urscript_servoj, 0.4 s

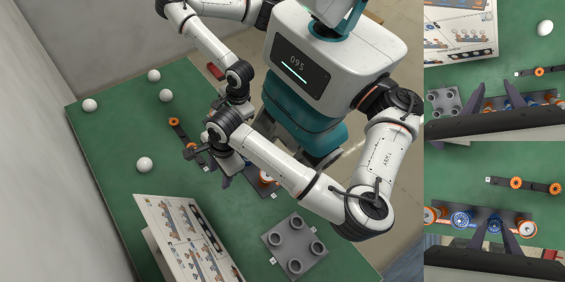R joints 105 25 -106 130 -85 74 -77, 284 -67 93, 0 0 -100, 0 -100 0, 40. L joints 94 26 -87 100 -86 94 -106, 440 80 148, 0 0 -100, 0 -100 0, 54. Torso joints 359. Base. Camera 639 329 848, -30 -44 -85, -84 54 1
servoj([1.8300, 0.4308, -1.8458, 2.2766, -1.4921, 1.2941, -1.3369]) # right
rq_move(174) # right
servoj([1.6449, 0.4587, -1.5266, 1.7407, -1.4959, 1.6377, -1.8563]) # left
rq_move(148) # left
set_torso([0.359])
set_base([0.000, 0.000, 0.0000])

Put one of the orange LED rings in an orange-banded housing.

servoj([1.8323, 0.4329, -1.8419, 2.2791, -1.4884, 1.2959, -1.3366]) # right
rq_move(148) # right
set_base([0.000, 0.000, -0.0004])
